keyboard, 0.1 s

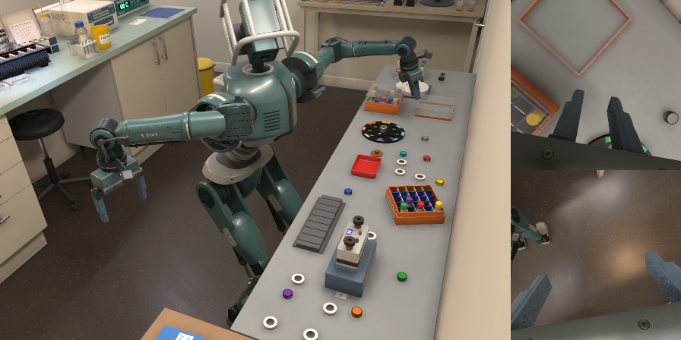R -374 722 958, 0 100 0, -64 0 -77, 110. L 596 801 1715, 31 95 3, 12 -1 -99, 29. Base. Camera 915, -3 55 84, 100 5 0

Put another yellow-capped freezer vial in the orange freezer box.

L> d7 f1 w24 q1
